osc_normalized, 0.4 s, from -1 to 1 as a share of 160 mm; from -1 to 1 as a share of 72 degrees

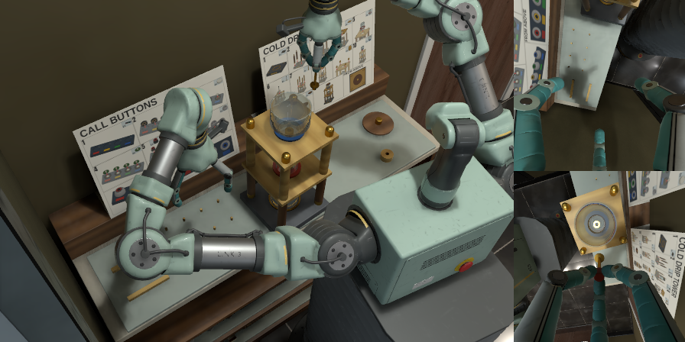R 414 62 528, 0 0 -100, 84 -54 0, 9, tips 0 -13 145, 11 6 145, -11 6 145. L 320 395 371, 0 -1 -100, -57 -82 0, 114, tips 0 65 146, 57 -33 147, -57 -32 147. Base. Camera -392 571 1345, 56 -25 -79, -41 -91 0

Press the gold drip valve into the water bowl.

[-0.016, 0.220, -0.471, 0.001, 0.000, -0.007, 1.00, 0.000, 0.007, -0.001, 0.000, -0.007, -0.006, 0.002, -0.001, -0.007, -0.002, 0.004, 0.000, 0.000, 0.000, 0.000, -0.62, 0.000, 0.000, 0.000, 0.000, 0.000, 0.000, 0.000, 0.000, 0.000, 0.000, 0.000, 0.000]
